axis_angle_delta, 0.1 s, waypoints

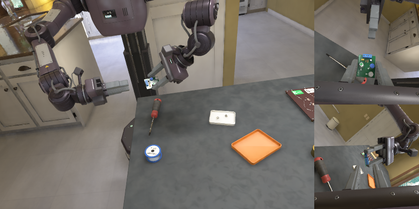R 585 91 191, -31 95 -8, 50 23 83, 27. L 563 188 186, -15 -78 -61, -80 -26 54, 39. Camera 1172 293 537, -79 -14 -59, -6 99 -16

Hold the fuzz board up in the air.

right position: -0.9 2.9 -0.1; rotation: 0.25 0.60 -0.76 0.6
left position: 0.1 -0.9 0.4; rotation: -0.46 0.49 -0.74 1.8; gripper: 2.9
